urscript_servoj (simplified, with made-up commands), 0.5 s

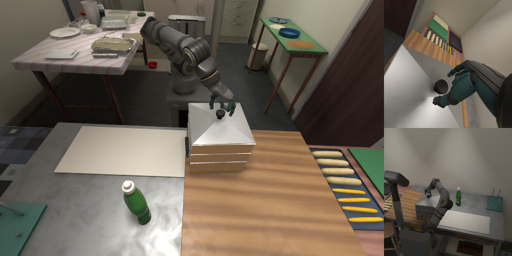R joints 55 43 94 90 -25 60 -30, 479 151 1144, -1 0 -100, 43 90 -1, 40, tips 13 3 104, 12 76 105, 5 37 62. Torso joints 581. Base. Camera 959 38 1554, -69 2 -73, -2 100 4
servoj([0.9513, 0.7475, 1.6331, 1.5768, -0.4333, 1.0451, -0.5311])
rq_move(127)
set_thumb([0.013, 0.003, 0.104])
set_index([0.012, 0.076, 0.105])
set_middle([0.005, 0.037, 0.062])
set_torso([0.581])
set_base([0.000, 0.000, 0.0000])

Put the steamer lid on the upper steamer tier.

servoj([0.8371, 0.6736, 1.6414, 1.2770, -0.3820, 1.2888, -0.5227])
set_thumb([0.013, 0.002, 0.104])
